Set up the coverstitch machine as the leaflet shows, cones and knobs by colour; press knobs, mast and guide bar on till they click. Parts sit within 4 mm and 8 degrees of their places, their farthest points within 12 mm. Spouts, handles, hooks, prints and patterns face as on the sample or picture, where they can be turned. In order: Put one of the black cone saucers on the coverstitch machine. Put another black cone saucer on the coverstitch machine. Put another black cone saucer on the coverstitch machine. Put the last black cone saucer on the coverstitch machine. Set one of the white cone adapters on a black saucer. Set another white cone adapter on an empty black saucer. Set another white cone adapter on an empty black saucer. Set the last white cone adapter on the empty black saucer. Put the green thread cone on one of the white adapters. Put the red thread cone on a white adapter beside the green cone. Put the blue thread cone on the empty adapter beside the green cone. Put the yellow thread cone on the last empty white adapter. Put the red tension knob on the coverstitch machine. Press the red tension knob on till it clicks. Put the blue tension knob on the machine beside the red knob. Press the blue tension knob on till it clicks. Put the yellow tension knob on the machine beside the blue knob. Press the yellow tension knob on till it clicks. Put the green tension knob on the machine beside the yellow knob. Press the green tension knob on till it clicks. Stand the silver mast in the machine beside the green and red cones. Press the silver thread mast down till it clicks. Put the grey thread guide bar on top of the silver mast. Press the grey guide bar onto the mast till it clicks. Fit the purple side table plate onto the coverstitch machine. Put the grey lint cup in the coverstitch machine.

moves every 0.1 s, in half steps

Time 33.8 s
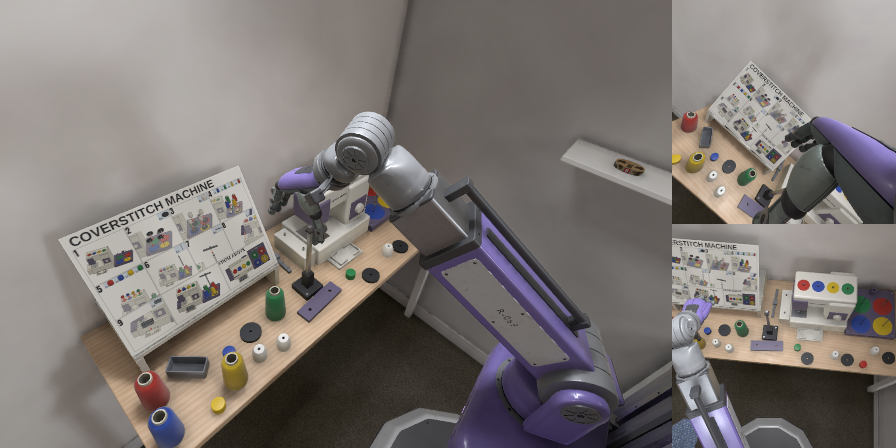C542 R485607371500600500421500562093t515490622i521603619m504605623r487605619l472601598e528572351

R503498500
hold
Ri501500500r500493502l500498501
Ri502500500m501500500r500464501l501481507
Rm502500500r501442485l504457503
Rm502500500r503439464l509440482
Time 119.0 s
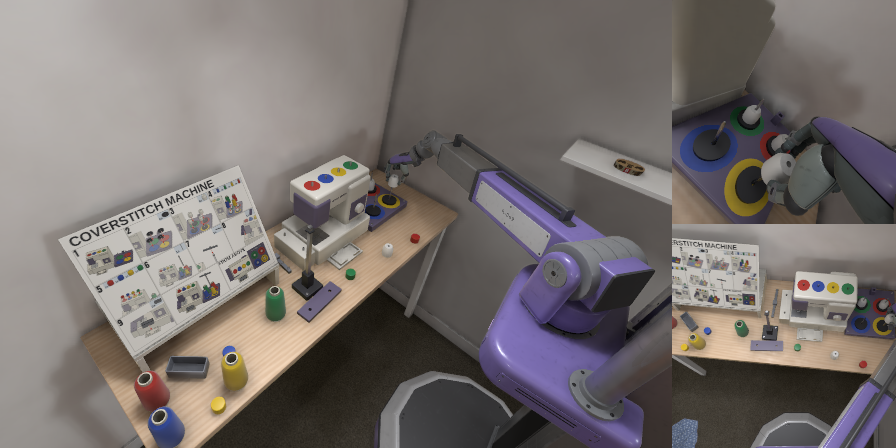C542 R570694539500600499419500559031t515524622i524569623m506570622r492528565l483531556e601640501

R500552500
R502564499
R502568499
R502558499
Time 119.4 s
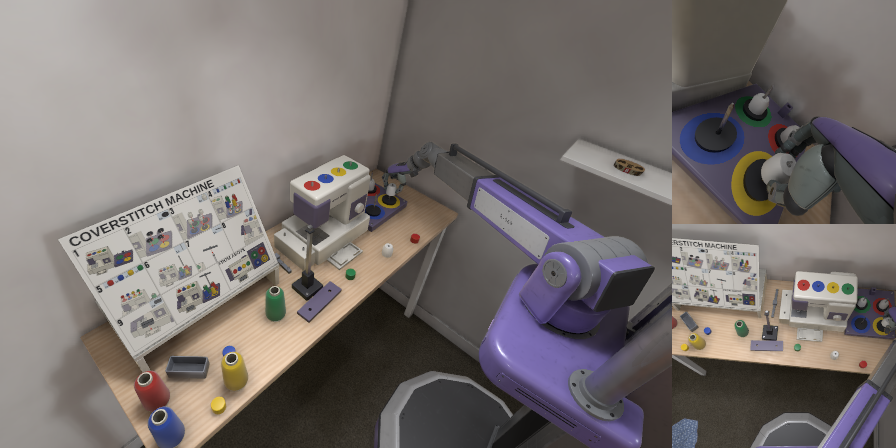C542 R570706539500600499419500559031t515524622i524569623m506570622r492528565l483531556e601650502

R500540497t502509498i499495499m500496499
R500522497t501503500i500498500m500499500r500500499
R500510497t500499500i500501500m500501500r499500500
R500502500r499500500
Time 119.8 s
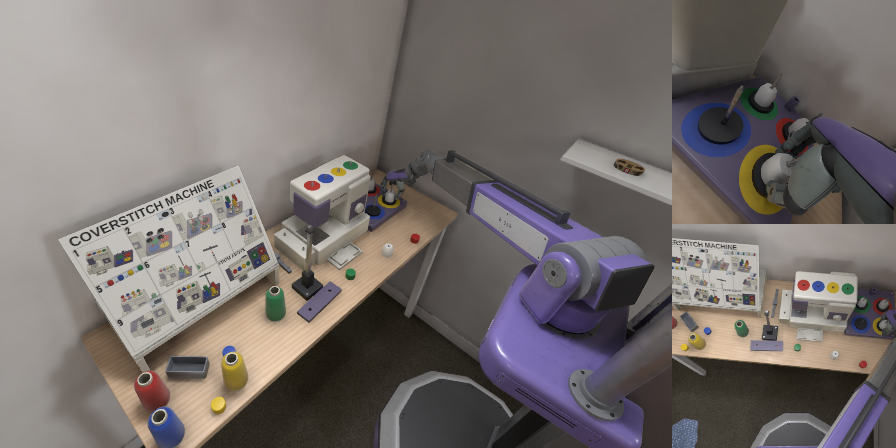C542 R570712539500600499419500559033t516523622i525570623m507571623r492528565l483531556e601655502

Rt500499500i500501500m500501500r500500499
Rt500499500i500501500m500501500r501500500
Rt500497500i500503500m500503500
Rt500495500i500507500m500506500r500500503l500500503
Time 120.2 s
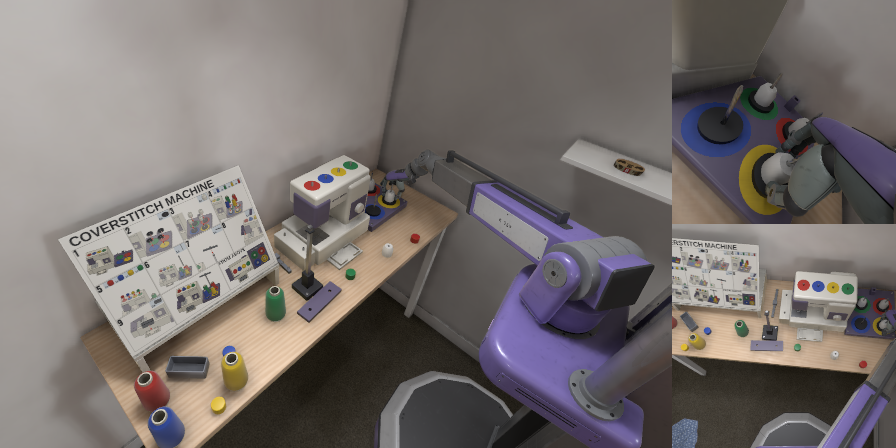C542 R570712539500600499419500559036t515521622i525572623m507572623r493528566l483530557e600656502

Rt500496500i499506500r499501506l499500508
Rr499501506l499500507
Rr499500505l499502509
R502490499m500501500r500501503
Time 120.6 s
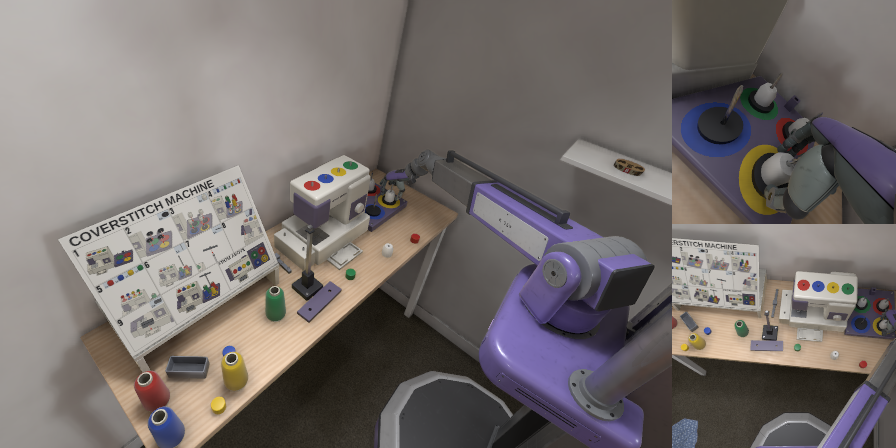C542 R570712539500600499419500559045t515517622i524578623m507577623r492529572l482531564e600656502

R502470499r500501503l500501505
R500448497t500498500i500502500m500503500r500501502l500501504
R499432496500498500500m500502500r500501502l500501502
R498432484500496500500r500501502l500501502
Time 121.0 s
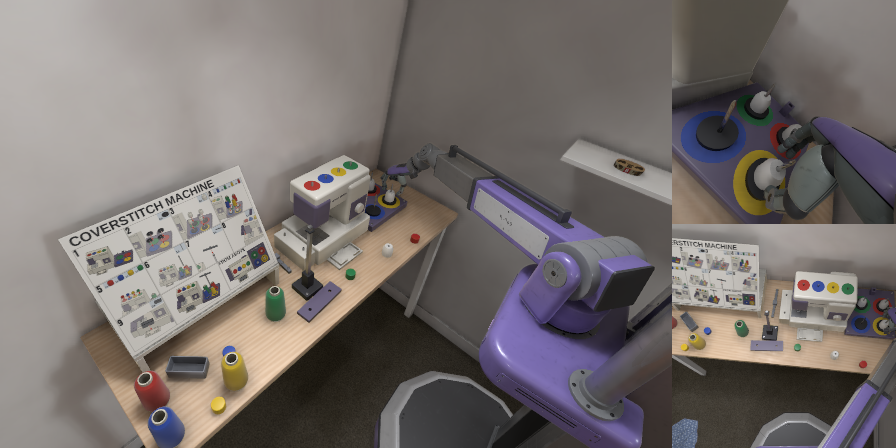C542 R570704539500600500419500558048t515516622i524579623m507580623r492530577l482532569e601649501

R494446464500490500500
R491466436500482500500
R491484408500472500500
R491498388500466500500
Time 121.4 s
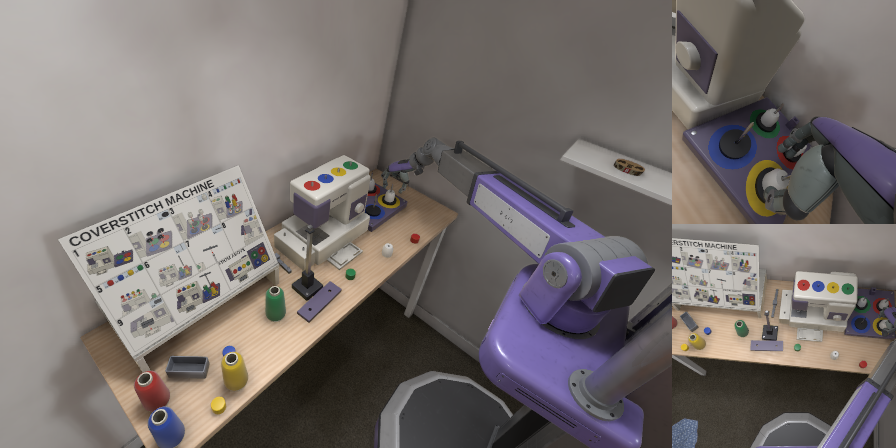C542 R569696528500600500413500549049t515515622i524579623m507580623r492531578l481533570e601642493

R492508377500464500500
R492512374498464501500
R491516375498464501500
R486520376498464501500
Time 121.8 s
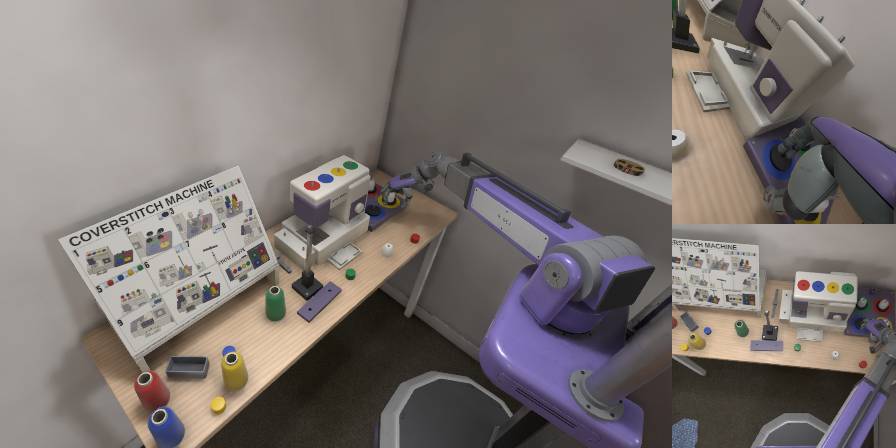C542 R567698504500600500404500527049t515515622i524579623m507580623r492531578l481533570e602643476

R480524378499464498500
R477526380499464498500
R477532383499464498500
R480538396498470501500
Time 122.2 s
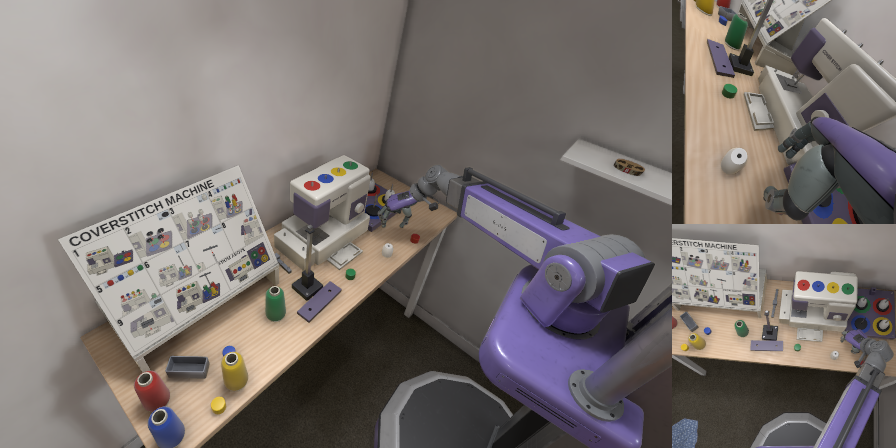C542 R563703481501600501400500503049t515515622i524580623m507580623r492531578l481533570e599647460

R486546427498478501500
R493544459498488501500
R498528484
hold
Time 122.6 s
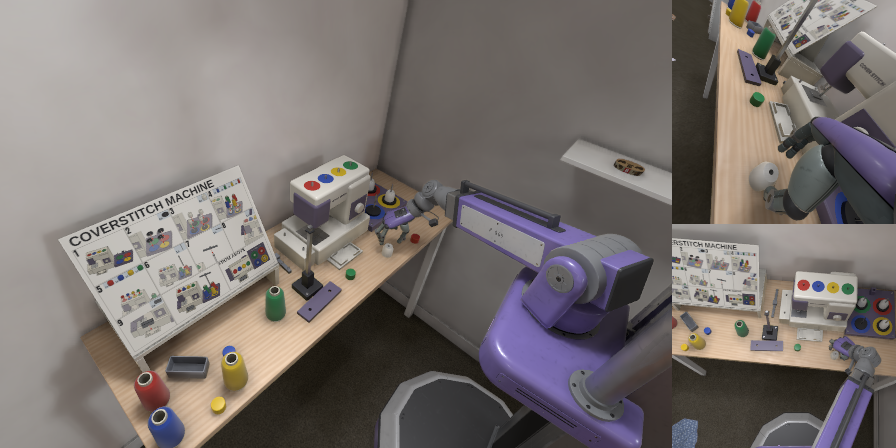C542 R561711470500600501400500493049t515515622i524580623m507580623r492531578l481533570e597653454

hold
hold
R501512502499498498500
R501524502
R501536502
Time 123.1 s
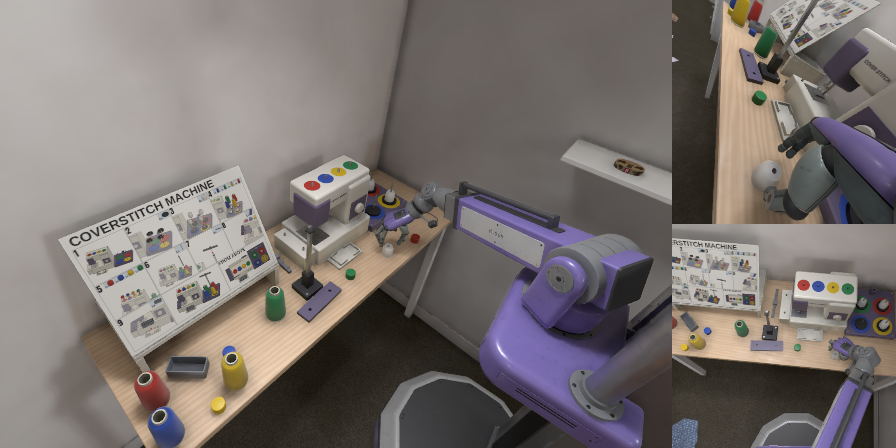C542 R561714471500600500400500492049t515515622i524580623m507580623r492531578l481533570e597655455

R500538500
R500534500
R500526500t500502500i500499500m500499500
R502516499t500506500i500495500m500495500
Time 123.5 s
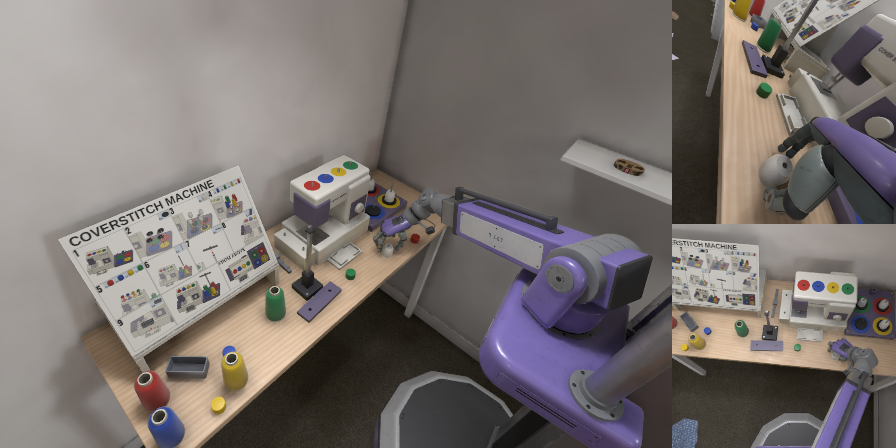C542 R561720471500600500400500492049t515516622i524579623m507580623r492531578l481533570e597660455

R502508499t500509500i500492500m500492500
R502504499t500510500i500490500m500490500
Ri500489500m500489500
Rt500501500i500496500m500496500
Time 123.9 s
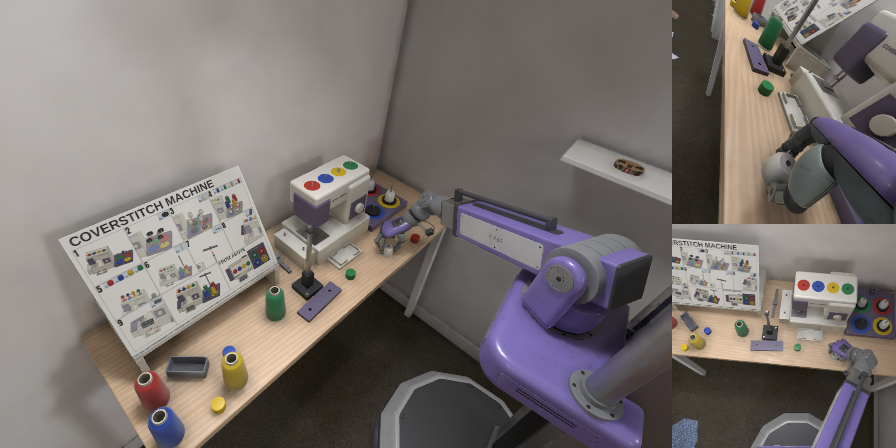C542 R561722470500600500400500492032t515523622i524570623m507570623r492531578l481533570e597662455

Rt500502499m500500499l501500500
Rt501509497i499497499m499500499r500499497l501499498
R501490502t501514496i499495498m499497498r500499496l502499496
R501472502t501512497i499494499r500499496
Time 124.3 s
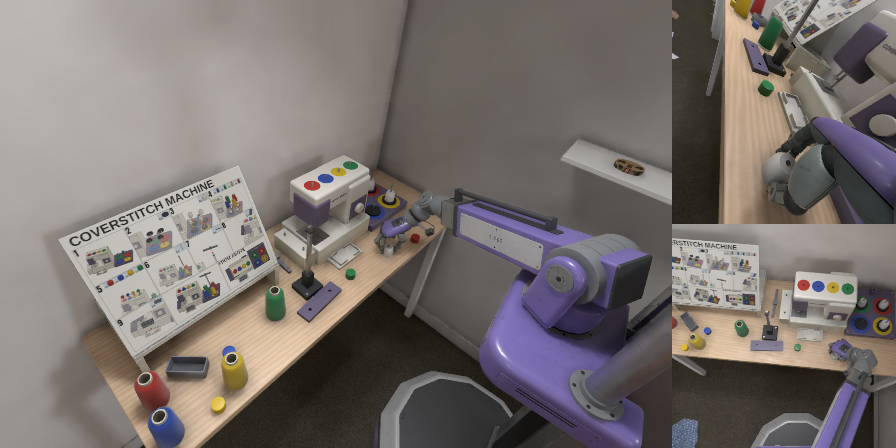C542 R561721471501600500400501492031t515524621i524570623m506571623r492530576l482532568e597661455

R501452512500502500500t501512498i499491499m500494499r500499496l502499496
R501440530500506500500r500499496l501499496
R502434554500510500500r500499496l501499496
R502432574500512500500t501512497r500499496l501499496
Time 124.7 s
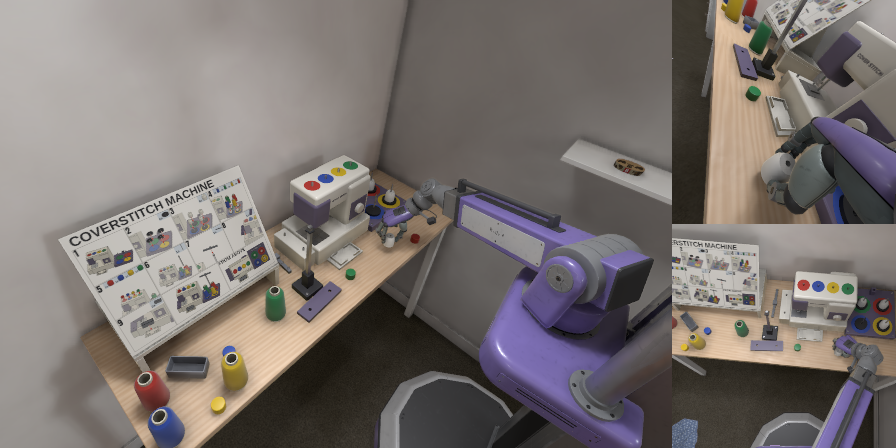C542 R562711476501600500400501496031t515524622i524570623m506569623r492529572l483530563e597653459

R502434587500514500500r500499496l501500496
R502436593500514500500r500499496
R496440595500516500500r500499496
R489442595500516500500r500500496l500500498
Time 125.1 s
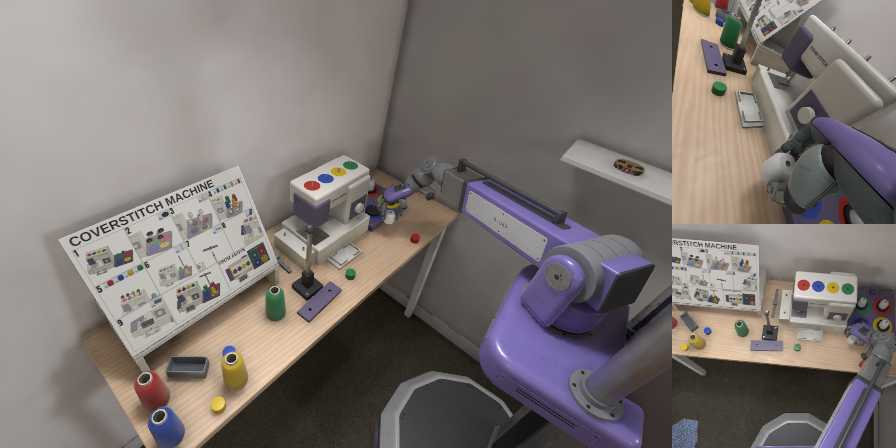C542 R561698493501600499400501505031t515524622i524570623m506569623r492528568l484530559e597643473

R480444594501516502500
R472448593501516502500
R465456586502514499500
R464468574502512499500r499501498l500501500
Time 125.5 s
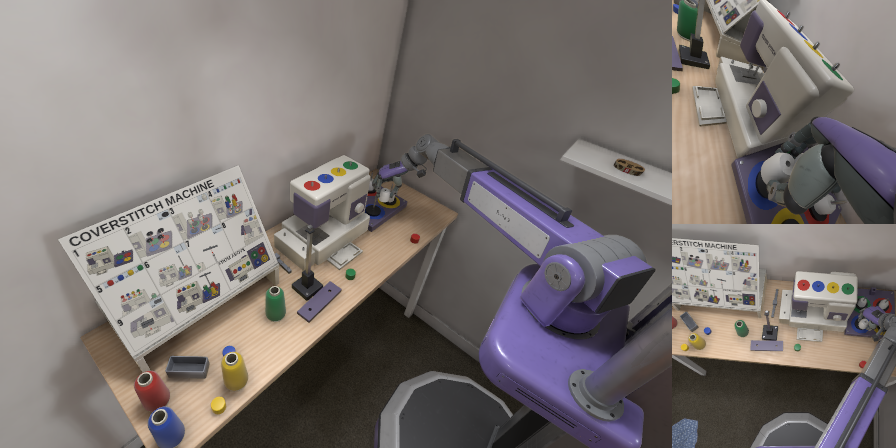C542 R556688512501600499401501515031t515524622i524570623m506569623r492528565l483530557e592635488

R474488554501508502500
R483508534501506502500
R492516516
hold
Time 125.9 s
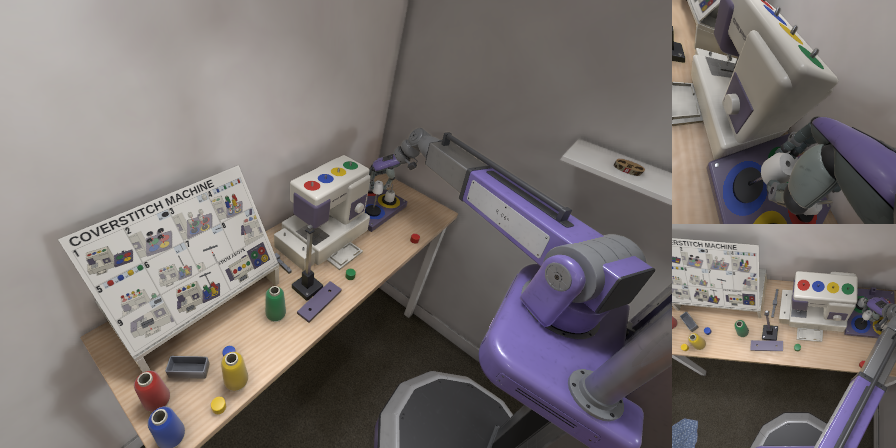C542 R552689520501600499402501520031t515524622i524570623m506569623r492529565l483531557e588635495

hold
R500498497
hold
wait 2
R502508499
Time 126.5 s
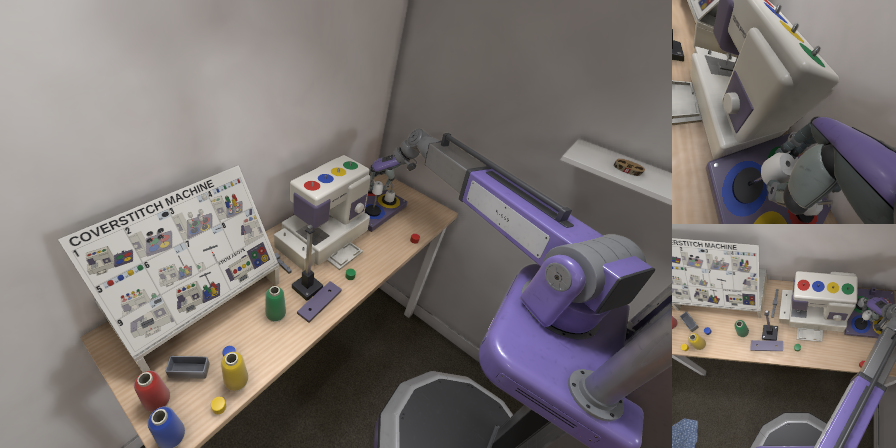C542 R552689520501600499402501520031t515524622i524570623m506569623r492529565l483531557e588636495

R503518500
R503526500
R502530499
R502540499
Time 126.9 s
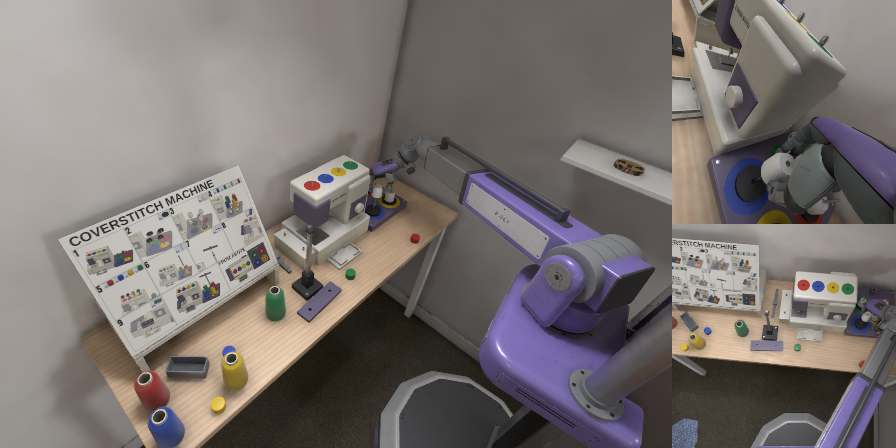C542 R552694520501600499402501520031t515524622i524570623m506569623r492529565l483531557e588640495

R500552500
R500566500
R502568499
R502556499
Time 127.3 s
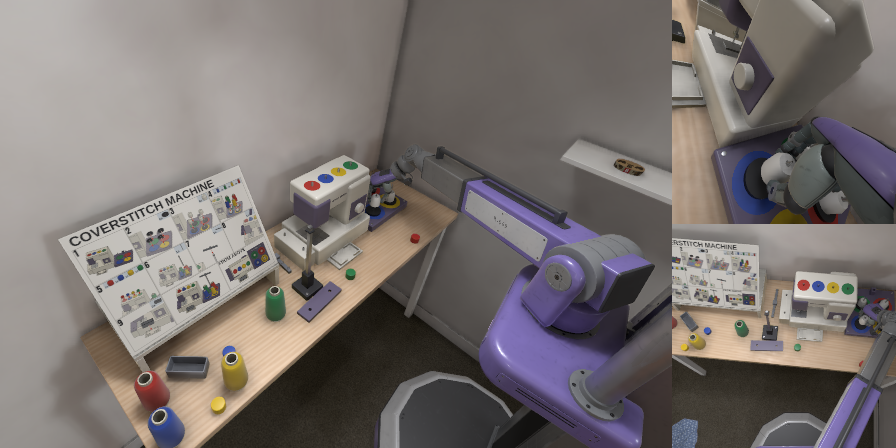C542 R552706520501600499402501520031t515524622i524570623m506569623r492529565l483531557e588650495

R502538499t501509498i499494499m500496499
R500522497t500503500i500498500m500499500
R500510497t500499500i500501500m500501500r500500499
Rr500500499
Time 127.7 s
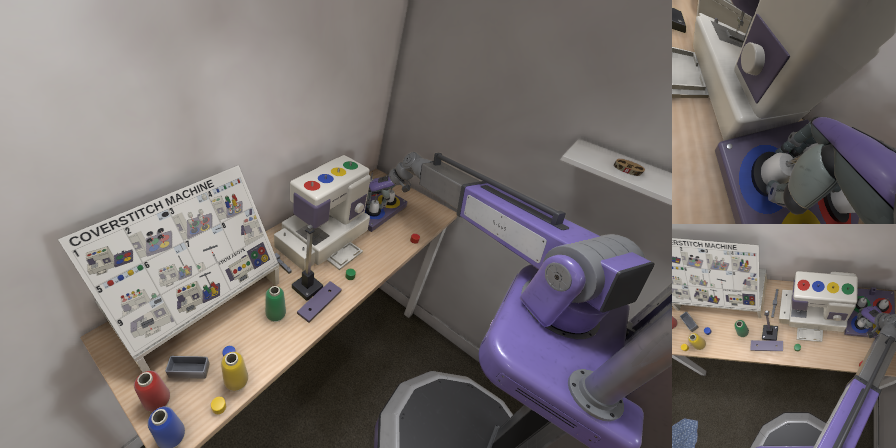C542 R552711520501600499402501520033t515523622i524570624m506570623r492529565l483531557e588655495

Rt500499500i500501500m500501500r499500500
Ri500501500m500501500r499500500
Rt500497500i500503500m500503500r500500499
Rt500494500i500507500m500507500r500500503l500500504
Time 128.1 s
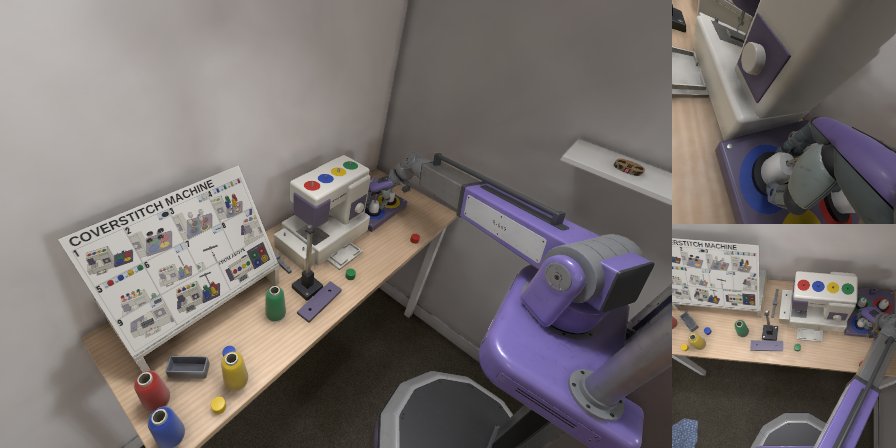C542 R552712520501600499402501520036t515521622i524572624m506572623r491529565l483531557e588655495

Ri500507500r500501507
Rt500497500r500501506l500500509
Ri500501500l500499507
R500492500r500502506l500501508
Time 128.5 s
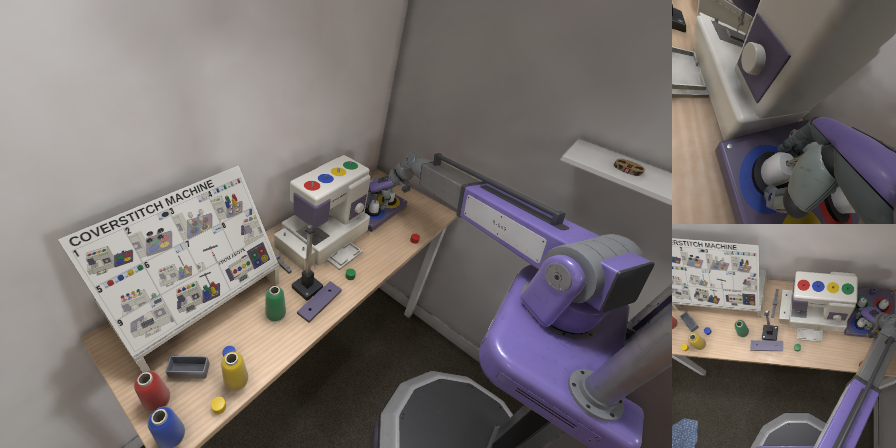C542 R552712520501600499402501520047t514517622i524579624m506578623r492530572l482531564e588655495

R500474500r500500504
R502450499t501497500i500503500m500504500r500501503l500502504
R502420499t501493500i500507500m500507500r500501502
R502398496501502502500t500491500i500509500m500509500l500501502
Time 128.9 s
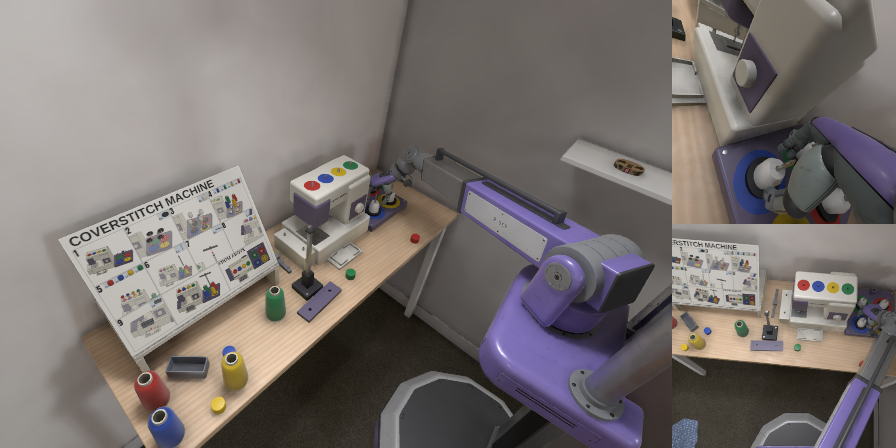C542 R552703520501600499402501520053t515514622i524581624m506581623r492531577l482532569e588648495

R503382490501504502500
R503376485501504502500
R504376482500506503500
R502378480500506503500
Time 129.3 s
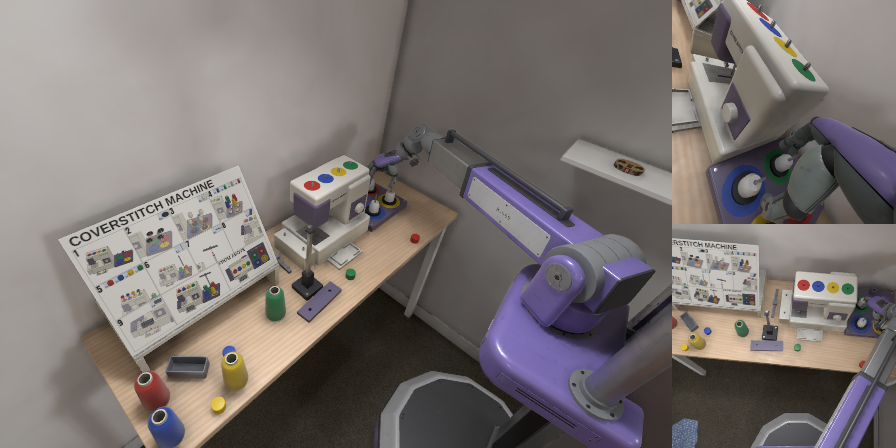C542 R552680518499600500403499523065t515507622i524587623m506587623r492532578l482532570e589628491

R499378473498508501500
R493384465500506500500
R481402454500506500500
R469424441498506501500
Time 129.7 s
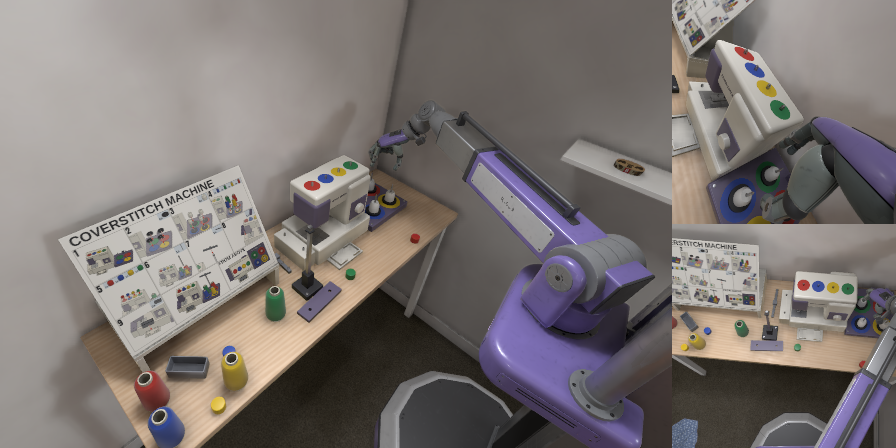C542 R551658511499600501404499527066t515507622i524587623m506588623r492532578l482532570e588610484

R454448425
R440466410
R432482403500502500500
R428492402
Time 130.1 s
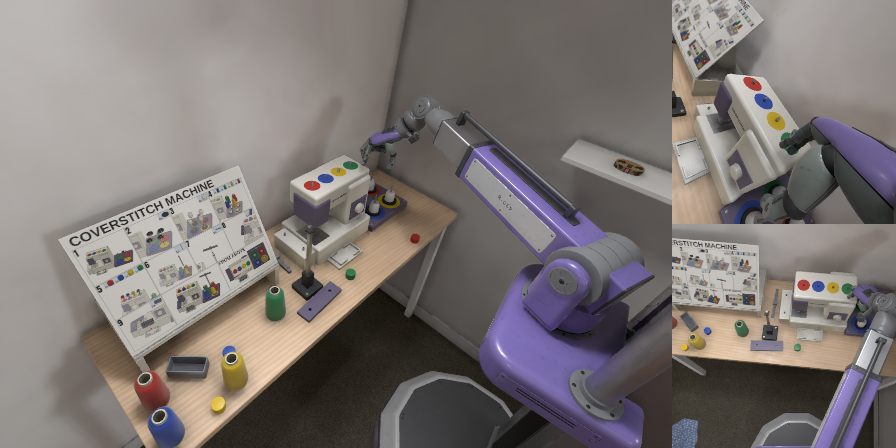C542 R540650495499600500404499529066t515507622i524587623m506588623r492532578l482532570e580604468

R425496398501504502500
R427498400
R428500399
R428502399498502501500
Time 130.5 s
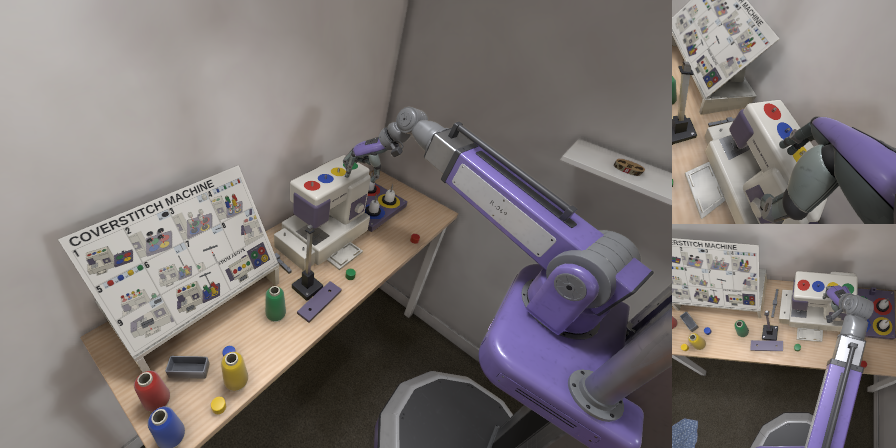C542 R526650476499600501405499531066t515507622i524587623m506588623r492532578l482532570e569604450

R428502399
R428502402500502500500
R428502402
R427504400500502500500
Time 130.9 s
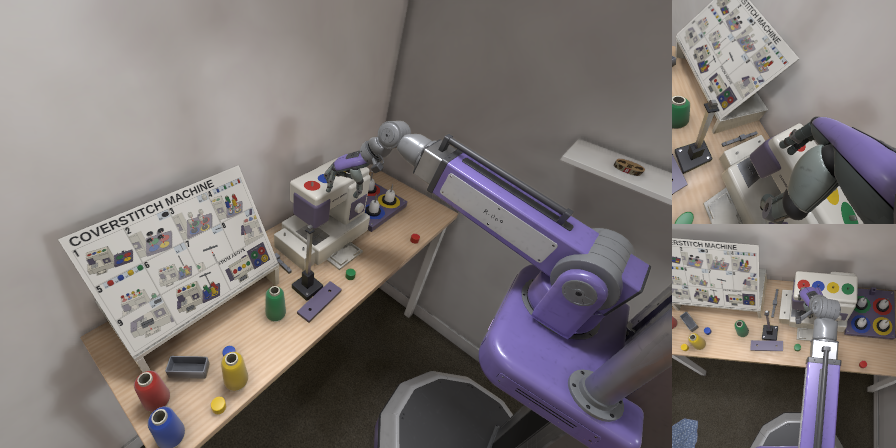C542 R511651456499600501405499533066t515507622i524587623m506588623r492532578l482532570e558605433

R428506399
R428508399498502501500
R431514402
R432522401
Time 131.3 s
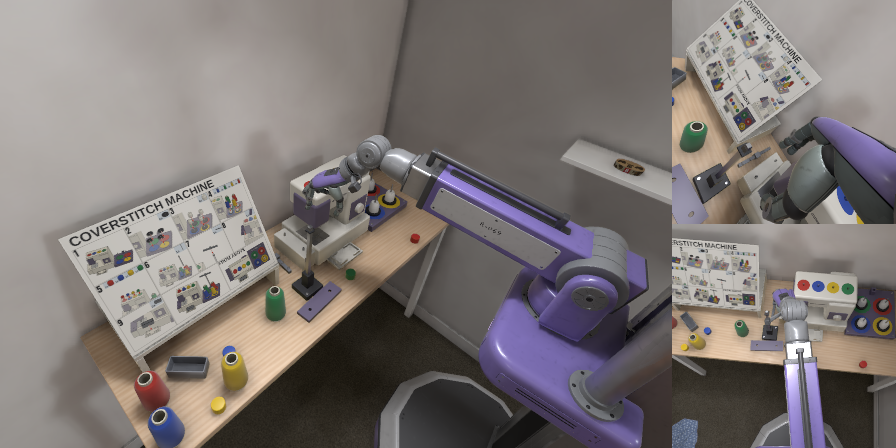C542 R497653436500600501406499534066t515507622i524587623m506588623r492532578l482532570e546606417

R435536404
R437548410500502500500
R440562420
R440574427
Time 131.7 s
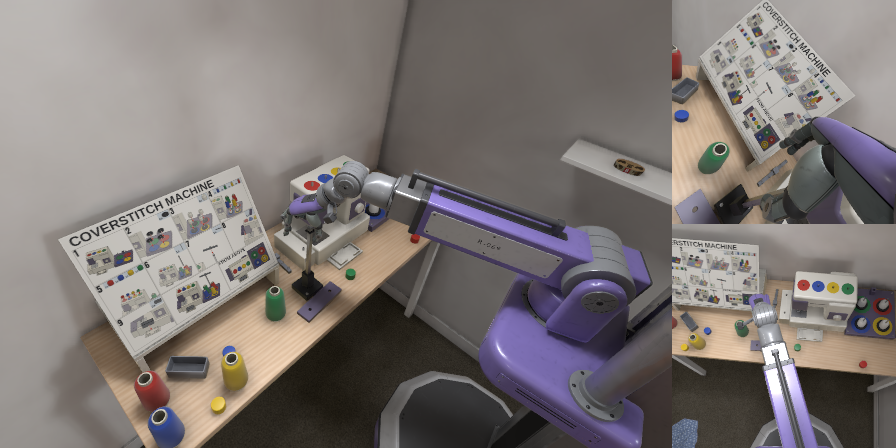C542 R484662418500600501406500535066t515507622i524587623m506588623r492532578l482532570e535613402

R444584435498498501500
R446590441
R449596448
R457594458
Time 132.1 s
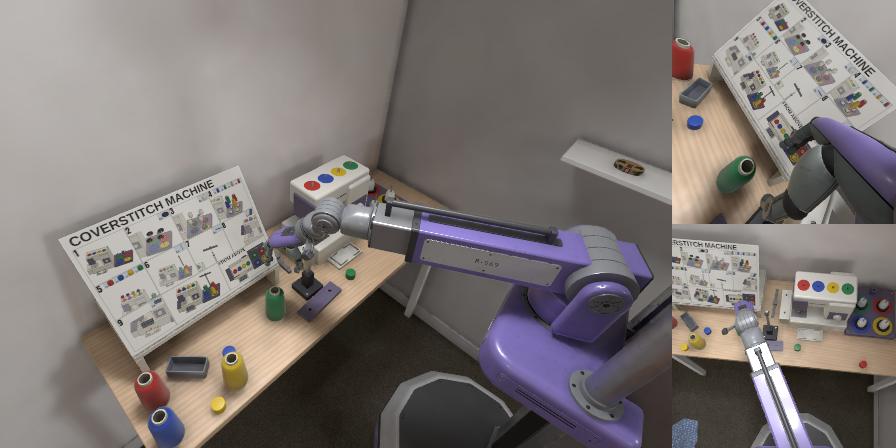C542 R473680406500600501406500534066t515507622i524587623m506588623r492532578l482532570e525628393

R471580472
R486558486
R498532494
R502510499
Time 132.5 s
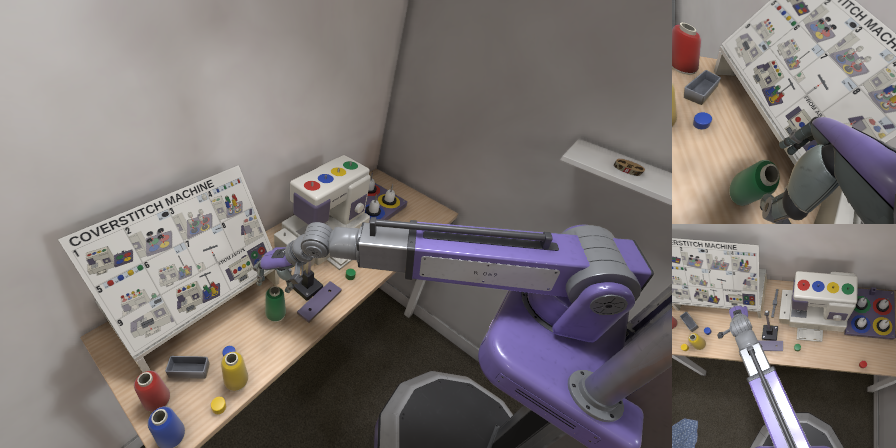C542 R469693402500600501406500534066t515507622i524587623m506588623r492532578l482532570e520638390

hold
hold
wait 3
R504498502
hold
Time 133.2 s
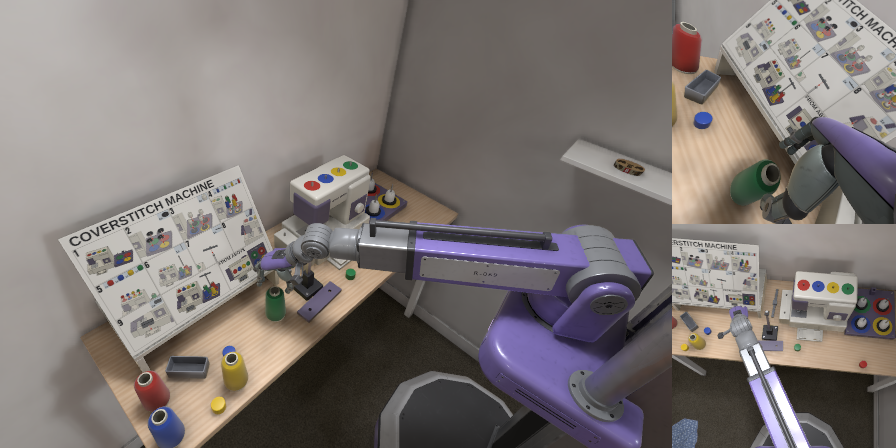C542 R469693402500600501406499534066t515507622i524587623m506588623r492532578l482532570e521639390

hold
hold
R503510500499500498500
R503524500
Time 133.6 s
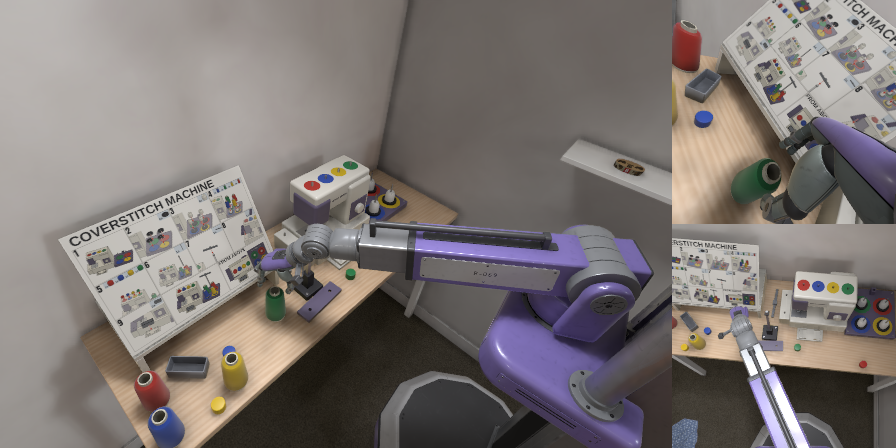C542 R469694402500600500406500534066t515507622i524587623m506588623r492532578l482532570e521639390

R503536500
R503538500
R503536500
R503526500t500503500i500502500m500498500
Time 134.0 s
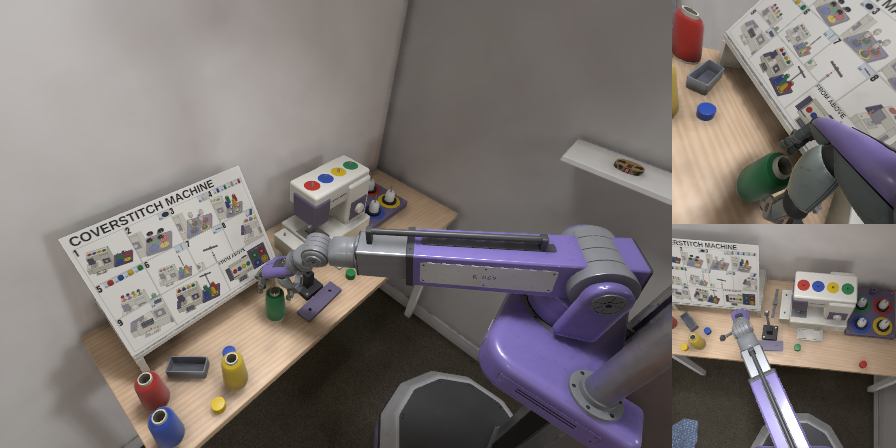C542 R469702402500600500406500534065t515507622i524588623m506588623r492532578l482532570e520645391

R503518500t500507500i500498500m500495500
R503508500t500510500i500494500m500492500
R501502502t500510500i500491500m500490500
Ri500490500m500489500
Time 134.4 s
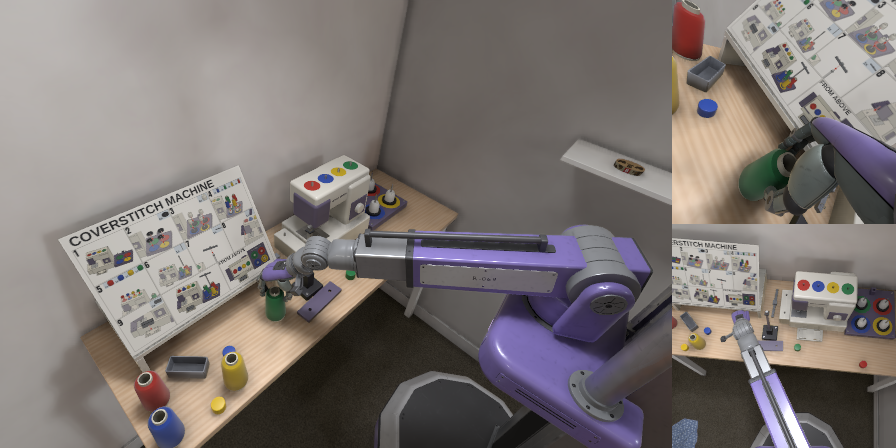C542 R469704402500600500406500534049t515516623i524581623m506579623r492532578l482532570e520647391

Rt501500500i500490500m500499500
Rt500498499i499501500m500498499
Rt501509498i499500500m500495498r500499496l501499498
R503486500t501519496i499496500m500490498l501499496
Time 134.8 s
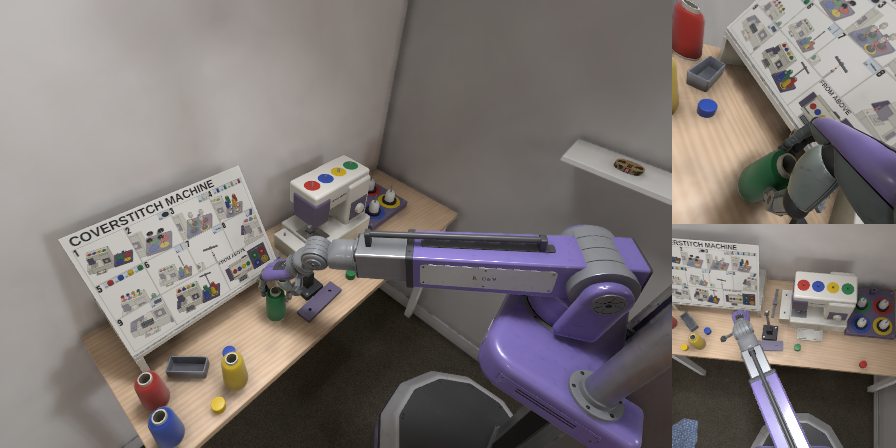C542 R469704402501600500406500534048t515515622i524579623m506577623r492531577l482532569e520647391

R502464503t501519496i499492499r500499496l502499496
R504438512t501519496i499489499m500487497r500499496l502499496
R507414528t501519496i499489499m500486497r500499496l502500496
R509398544498502501500t501520496i499489499m500486497r500499496l501499496
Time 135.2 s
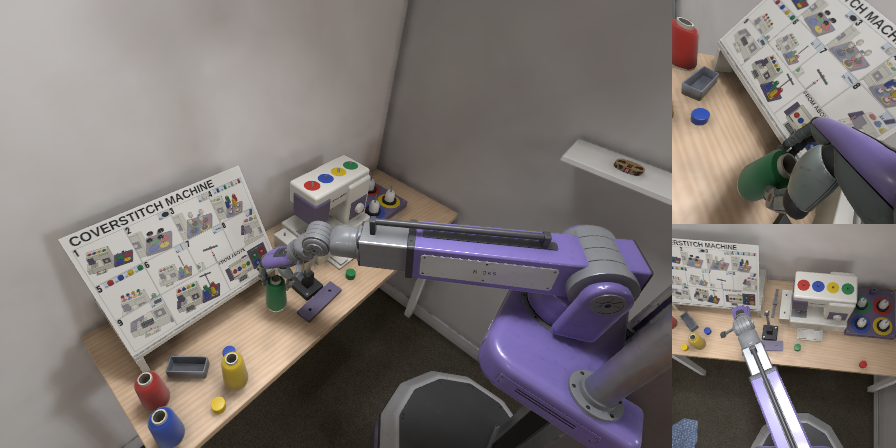C542 R470691406500600500406500534046t515516622i524577623m506577623r492530572l484531563e521639392

R510394558t501521495r500499496l501499496
R511396563r500499496l500499496
R512400567r500499496
R515402567500502500500r500499496
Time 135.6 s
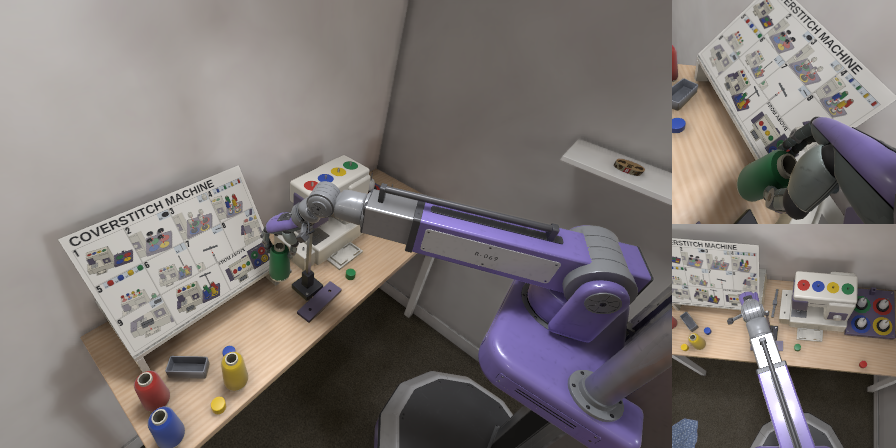C542 R471671418500600499406500535046t515516622i524577623m506576623r492529568l483530559e522622402

R519404569r500500496l500501499
R523406571
R528408575
R535410577r500500497l501501499
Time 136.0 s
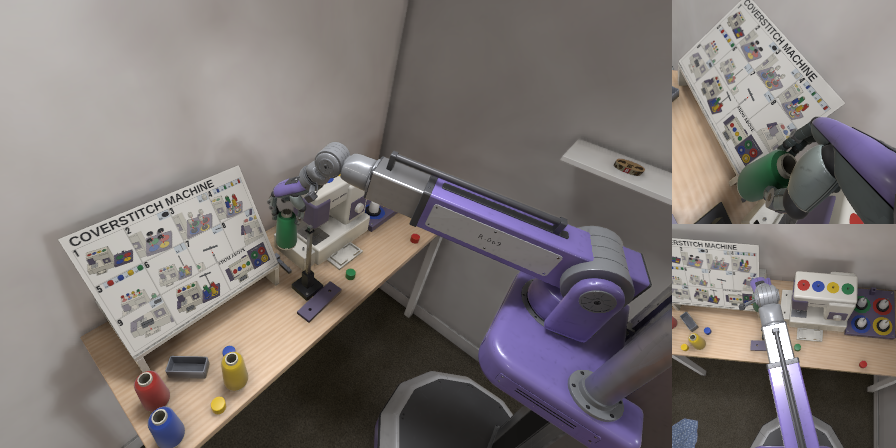C542 R476653432500600499406500535046t515516622i524577623m506576623r492529566l483531557e525607413

R539414576
R543418578
R546424578
R553430583
